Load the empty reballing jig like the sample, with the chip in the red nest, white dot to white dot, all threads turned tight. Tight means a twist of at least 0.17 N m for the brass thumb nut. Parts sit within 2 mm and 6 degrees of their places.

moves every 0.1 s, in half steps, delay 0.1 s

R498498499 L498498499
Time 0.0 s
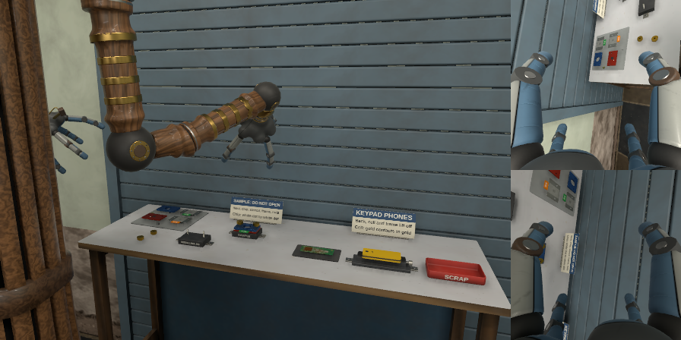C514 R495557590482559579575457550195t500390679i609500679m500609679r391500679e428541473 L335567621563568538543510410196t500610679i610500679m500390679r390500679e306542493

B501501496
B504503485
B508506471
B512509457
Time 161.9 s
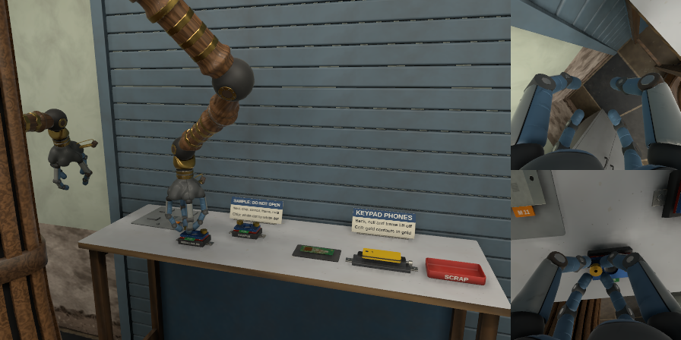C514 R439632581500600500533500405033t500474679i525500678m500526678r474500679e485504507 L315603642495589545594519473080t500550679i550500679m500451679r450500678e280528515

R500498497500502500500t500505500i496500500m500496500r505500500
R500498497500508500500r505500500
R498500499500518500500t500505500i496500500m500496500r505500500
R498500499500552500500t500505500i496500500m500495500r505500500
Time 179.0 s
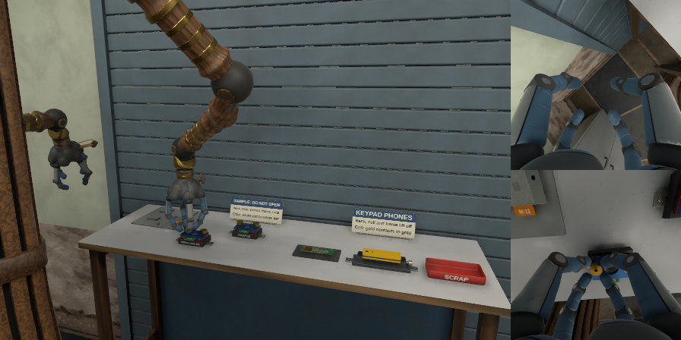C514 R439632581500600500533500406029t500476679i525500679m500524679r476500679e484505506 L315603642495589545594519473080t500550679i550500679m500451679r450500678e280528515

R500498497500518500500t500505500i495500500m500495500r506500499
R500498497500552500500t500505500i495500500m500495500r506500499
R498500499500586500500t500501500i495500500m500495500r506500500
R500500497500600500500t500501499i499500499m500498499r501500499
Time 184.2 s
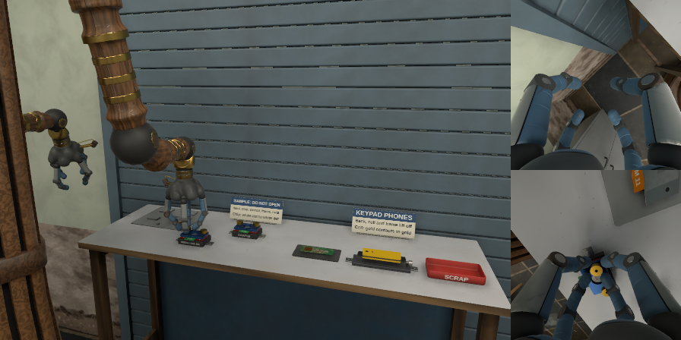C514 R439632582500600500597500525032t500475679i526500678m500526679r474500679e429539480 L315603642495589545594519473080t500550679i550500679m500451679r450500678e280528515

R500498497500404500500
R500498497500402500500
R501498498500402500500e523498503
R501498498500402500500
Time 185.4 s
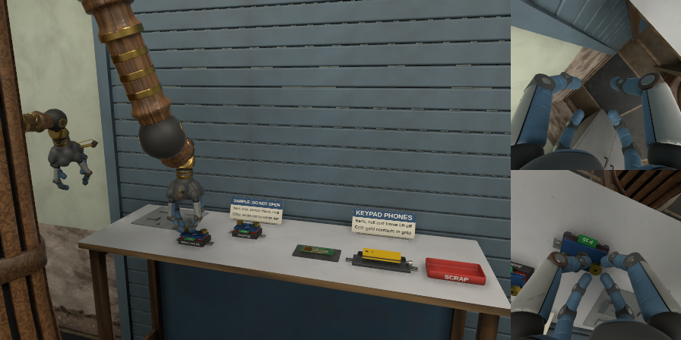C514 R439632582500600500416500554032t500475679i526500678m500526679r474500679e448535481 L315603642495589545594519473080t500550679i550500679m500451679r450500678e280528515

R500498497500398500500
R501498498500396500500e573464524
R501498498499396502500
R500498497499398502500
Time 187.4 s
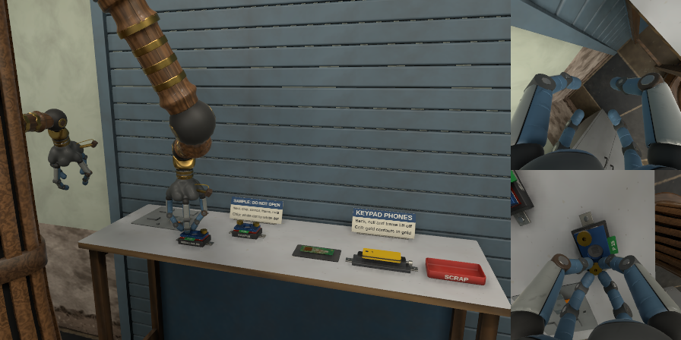C514 R439632582500600500400500503018t500480678i519500678m500518678r481502678e458530484 L315603642495589545594519473080t500550679i550500679m500451679r450500678e280528515

R500498497500600500500t500519489i475500483m500473482r528499482
R500498497500600500500
R500496497500598497500
R500496497500598497500i475501484
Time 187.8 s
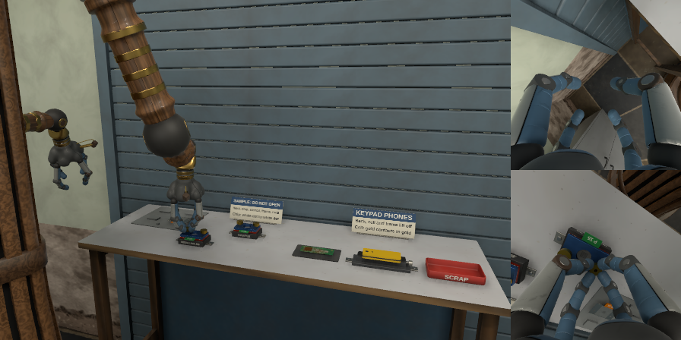C514 R439632582500600500430500572017t500481678i518500678m501518678r482502678e444536481 L315603642495589545594519473080t500550679i550500679m500451679r450500678e280528515

R500498497500598500500e458510498
R498496496500600500500
R498496496500598500500
R498496496500580500500
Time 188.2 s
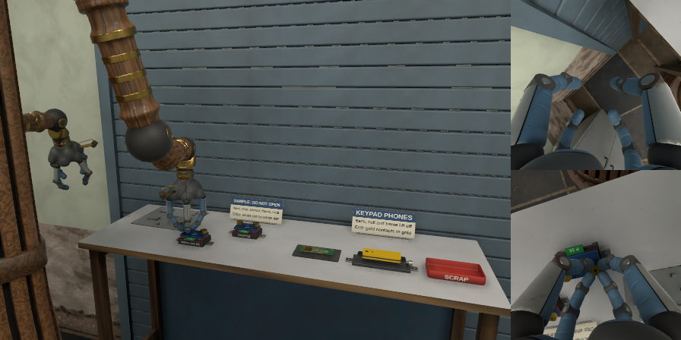C514 R439632582500600500500500600017t500481678i519500678m501518678r482503678e435538480 L315603642495589545594519473080t500550679i550500679m500451679r450500678e280528515

R498496496501560498500
R498496496501552498500
R497496498500550500500i475502484m496473483r526497483
R497496498500550500500
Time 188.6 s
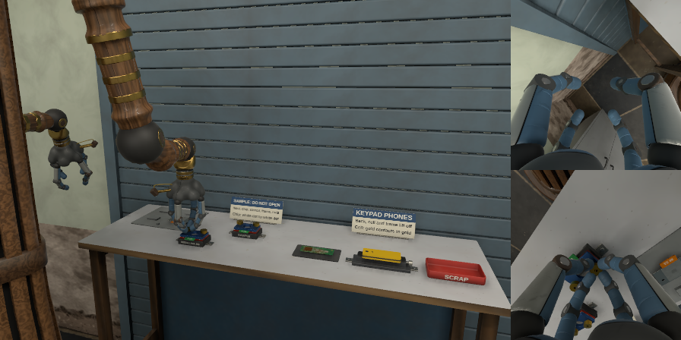C514 R439632582500600500542500591017t500482678i519499678m503518678r483504678e431539480 L315603642495589545594519473080t500550679i550500679m500451679r450500678e280528515

R497496498500550500500
R497496498500550500500i475504484
R497496498500550500500
R497496498502550501500
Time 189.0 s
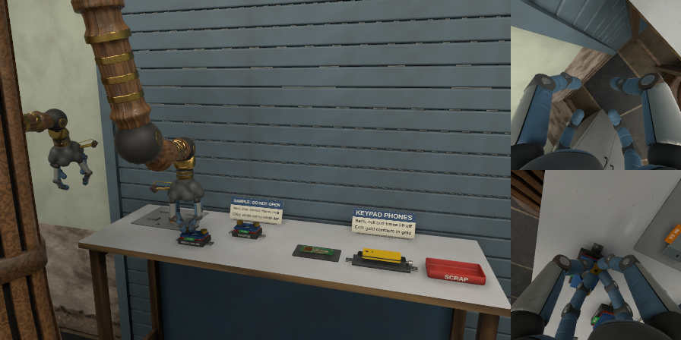C514 R439632581500600499573500568017t500482678i519498678m504518678r483505677e430539480 L315603642495589545594519473080t500550679i550500679m500451679r450500678e280528515

R497496498502550501500i475506484m493473482r525494484e500500500
R498496499500552500500
R498496499500552500500
R498496499500552500500t501518489i474508484m491473482r524492485
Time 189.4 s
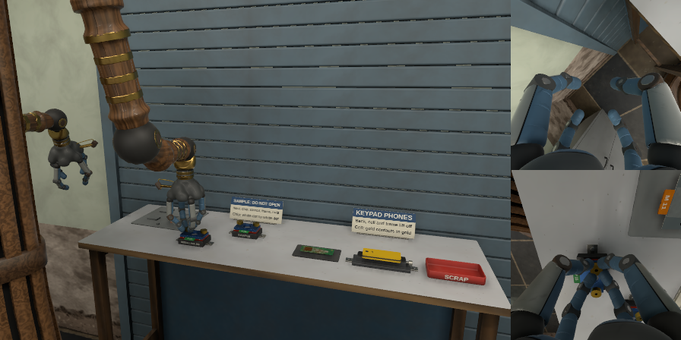C514 R439632581500600499594500535017t500481678i520497678m505518678r484506677e429539480 L315603642495589545594519473080t500550679i550500679m500451679r450500678e280528515

R498496499501552498500
R498496499501552498500t501518489i475510484m489472482r523490485
R500496497500550500500
R500496497500532500500t501518489i477513485m487473482r525485484
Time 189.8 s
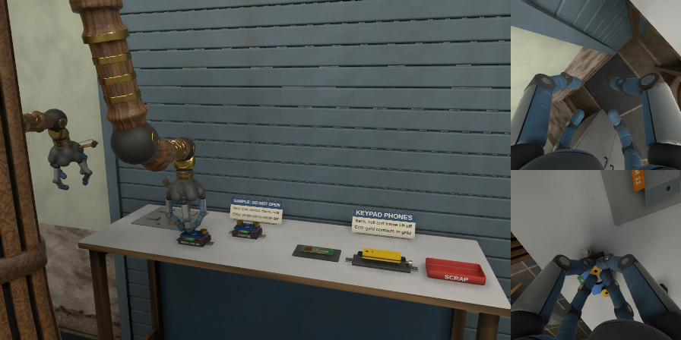C514 R439632582500600500600500502016t500482678i518496677m506517677r483509677e428539480 L315603643495589545594519473080t500550679i550500679m500451679r450500678e280528515

Rt501518489i477514485m485473482r525483483
Rt501519488i480507487m484474482
Rt501519489i480505488r526482483
R497498495500502500500t501519488i481505488m483474482r526481483
Rt501519488
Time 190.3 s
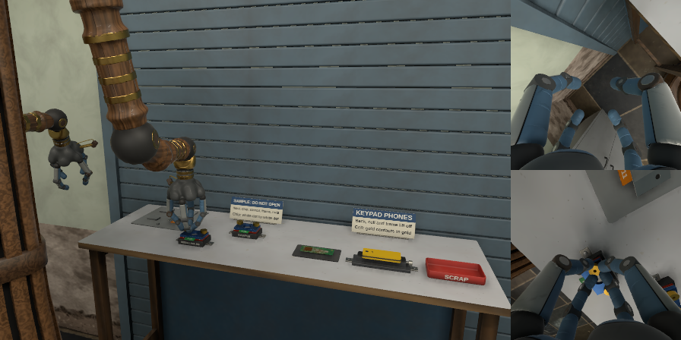C514 R439632582500600500600500493016t500481678i516503676m506516677r483509677e428539481 L316603642495589545594519473080t500550679i550500679m500451679r450500678e280528515

Rt502519488r526480482
Rt502520488i482505489m482474481e490502500
Rt502520488m482474482r526480482
Rt502520488r526480482e489502501
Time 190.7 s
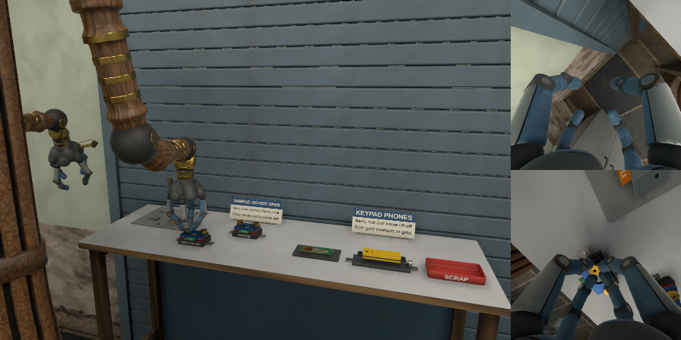C514 R440632582500600500600500493016t500481678i516503676m505516677r483508678e427539481 L316603642495589545594519473080t500550679i550500679m500451679r450500678e280528515

Rt502520488i483505490m482475482r526479482
Rt502521487m481475482
Rt501512494i490503495m495485491r517493491e489500501
R495496493500500500500t500501499i499500499m500498499r502499499
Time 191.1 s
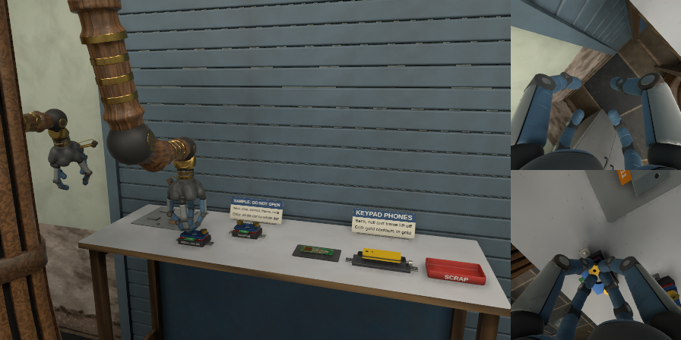C514 R440632582500600500600500492017t500480679i517503676m498516677r483507678e425540481 L315603642495589545594519473080t500550679i550500679m500451679r450500678e280528515

Rt500500499i500500499m504501500r499501500
Rt500499500i500500499m504501500r498499500
R497490498t500498500i500500499m504501499r497499500
R497476498t500497500i501500499m504501499r497499500
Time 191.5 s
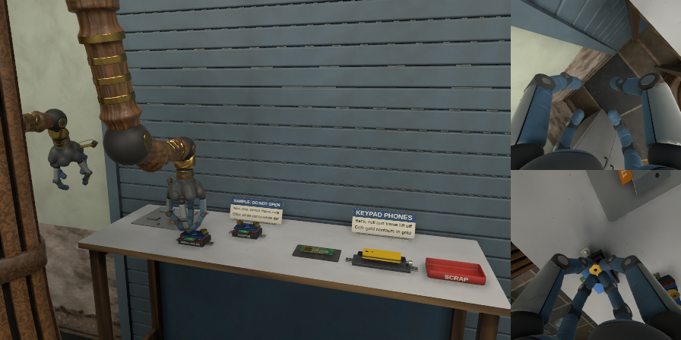C514 R439631581500600500600500492021t500479679i520503677m501520678r482509678e424540480 L315603642495589545594519473080t500550679i550500679m500451679r450500678e280528515

R500458497503494500500t500492500i508499500m501509499r490496500
R499442494510486497500t500487500i515498502m498515501r485494501
R499430489515478494500t500484500i520498502m497520501r481494501
R499424482519476492500t500482500i521498501m497520501r480496501
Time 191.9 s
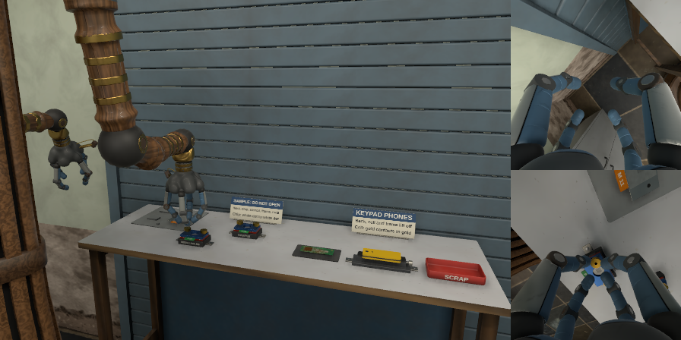C514 R439621581501600505600499499041t500468679i529501678m503529677r471504678e417541474 L315603643495589545594519473080t500550679i550500679m500451679r450500678e280528515

R498426473522476492500t500482500i521499501m498520501r480497501
R500432464523476490500t500482500i520499500m499520501r480498500
R500442454524476486500t500486500i515500500m499516500r484499500
R500452442522478484500t500492500i509500500m500510500
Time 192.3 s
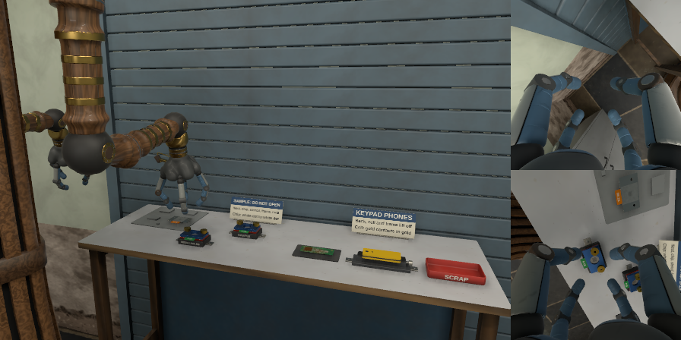C514 R439605576505597522598491517088t500445679i554500679m500553679r447500679e399541459 L315603642495589545594519473080t500550679i550500679m500451679r450500678e280528515

R500466432521478486500
R500480429520478485500
R500492432514482485500e442470419
R502500443509486489500
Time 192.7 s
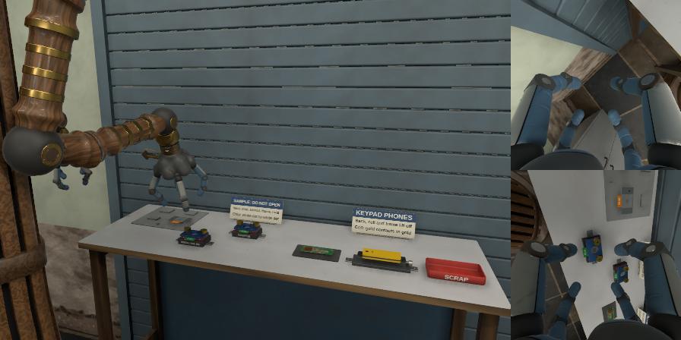C514 R438599562510592538592477530100t500440679i559500679m500560679r440500679e383535441 L315603642495589545594519473080t500550679i550500679m500451679r450500678e280528515

R502504461506490492500
R502504481
hold
hold
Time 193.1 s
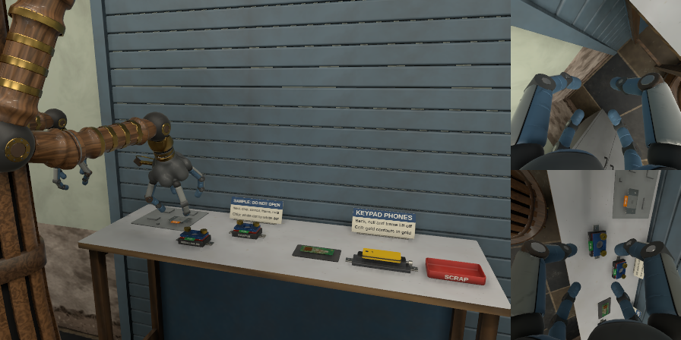C514 R439599555512590543589472535100t500440679i560500679m500560679r440500679e379532435 L315602642495589545594519473080t500550679i550500679m500451679r450500678e280528515

hold
hold
hold
hold
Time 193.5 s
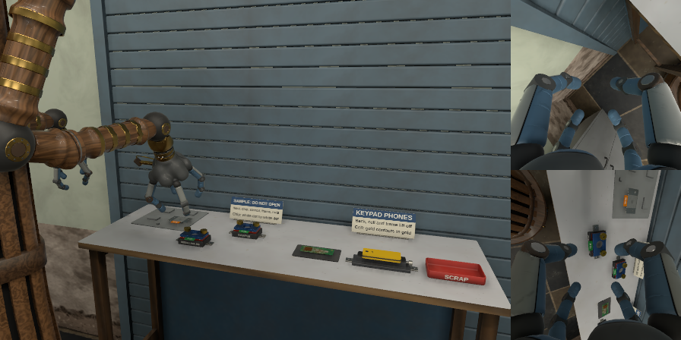C514 R439599556512590542589472535100t500440679i560500679m500560679r440500679e379532435 L315603642495589545594519473080t500550679i550500679m500451679r450500678e280528515

hold
hold
hold
hold
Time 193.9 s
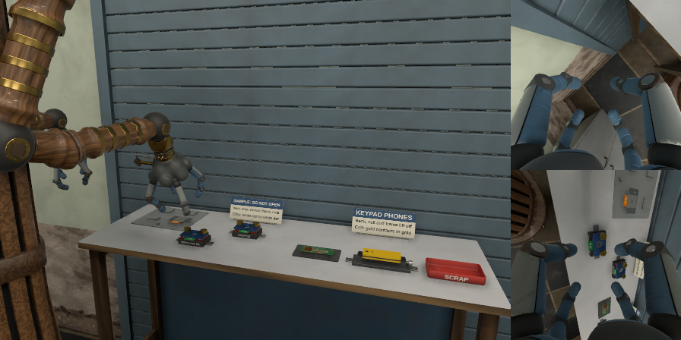C514 R439599555512590542589472535100t500440679i560500679m500560679r440500679e379532435 L315603642495589545594519473080t500550679i550500679m500451679r450500678e280528515

hold
hold
hold
hold
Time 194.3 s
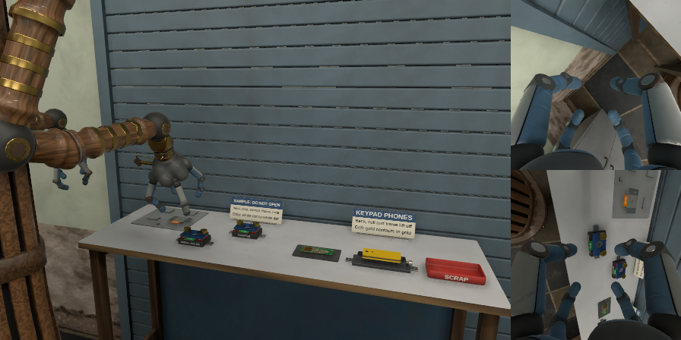C514 R439599555512590542589472535100t500440679i560500679m500560679r440500679e379532435 L315603642495589545594519473080t500550679i550500679m500451679r450500678e280528515

done
